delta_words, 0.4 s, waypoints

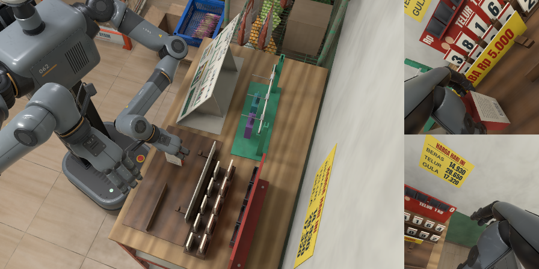R -219 800 346, 0 100 0, 79 0 -61, 96, tips 17 -13 122, 29 106 123, 6 107 125, -18 107 121. L -130 1217 583, 9 96 25, -94 0 35, 59, tips 17 -10 124, 27 -85 125, 6 -85 125, -13 -42 57. Camera 1323, -2 88 47, 100 2 0

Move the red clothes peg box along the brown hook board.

R right 1 near 1 L down 10 tipnear 1 close 15t501488499i500506500m500508499r500500501
